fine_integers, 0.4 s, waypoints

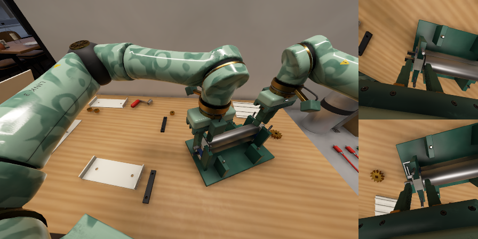R 569 -157 140, -1 0 -100, -62 78 0, 29. L 425 23 140, 1 1 -100, 62 -78 -1, 29. Base. Head 19 45. Camera 192 26 445, 67 23 -70, 32 -95 0
56852,-15665,13959,10272,-29598,0,2864,42505,2304,14005,-29578,-10306,-163,2864,0,0,0,3241,7804

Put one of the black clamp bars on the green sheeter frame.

56852,-15665,16159,10272,-29596,-2,2864,42979,2463,16005,-29624,-10329,-177,2864,10,-8,-3,3220,7802
